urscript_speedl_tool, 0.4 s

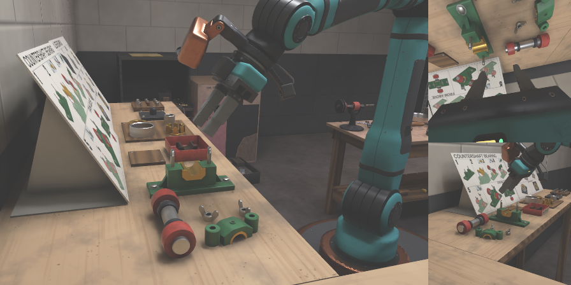R -11 161 616, -57 80 -17, 29 0 -96, 58. Camera 310, 1 30 95, 100 -3 0

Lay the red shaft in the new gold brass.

speedl(in_tool([-0.020, 0.173, 0.142, 0.01, -0.06, 0.01]), a=5)
rq_move(121)
